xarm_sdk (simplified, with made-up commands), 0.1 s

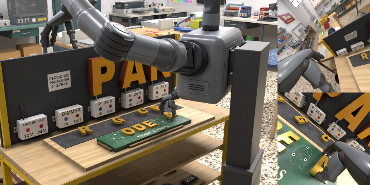R 379 -375 66, -1 0 -100, 94 -34 -1, 59, tips 17 9 124, 27 85 125, 6 85 124, -13 42 56. L 533 276 541, 0 0 -100, -100 0 0, 96, tips 17 13 122, 29 -106 123, 6 -107 125, -18 -107 121. Camera -373 1340 793, 46 -84 -31, -88 -48 -1
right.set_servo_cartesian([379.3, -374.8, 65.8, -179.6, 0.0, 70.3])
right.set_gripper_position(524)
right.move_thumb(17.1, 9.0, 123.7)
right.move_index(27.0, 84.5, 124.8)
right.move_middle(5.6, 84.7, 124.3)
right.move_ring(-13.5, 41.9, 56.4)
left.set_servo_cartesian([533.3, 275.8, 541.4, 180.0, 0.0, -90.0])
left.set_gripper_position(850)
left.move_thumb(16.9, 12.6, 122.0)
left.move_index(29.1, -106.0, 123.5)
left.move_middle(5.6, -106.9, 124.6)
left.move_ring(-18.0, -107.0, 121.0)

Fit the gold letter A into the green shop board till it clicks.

right.set_servo_cartesian([379.5, -374.9, 58.3, -179.7, -0.1, 70.3])
right.set_gripper_position(395)
right.move_thumb(19.4, 36.0, 119.7)
right.move_index(26.0, 71.6, 123.9)
right.move_middle(5.6, 71.7, 121.7)
right.move_ring(-13.3, 41.9, 56.3)
left.set_servo_cartesian([533.3, 275.9, 541.4, 180.0, 0.0, -90.0])
